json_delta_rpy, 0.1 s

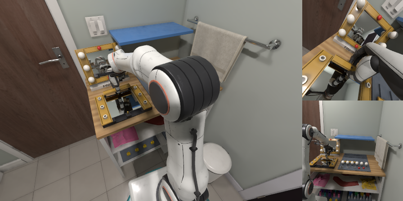R 690 131 68, 4 0 -100, 99 14 4, 29, tips 21 40 177, 33 90 178, 9 91 178, -14 61 79, -31 59 72. Base. Head -20 45. Camera 18 129 584, 67 -24 -71, -34 -94 0

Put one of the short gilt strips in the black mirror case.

{"arm": {"position": {"x": 0.5, "y": 0.1, "z": 0.0}, "rotation": {"roll": 0.0, "pitch": 0.8, "yaw": -0.3}, "grip": 0.10}}
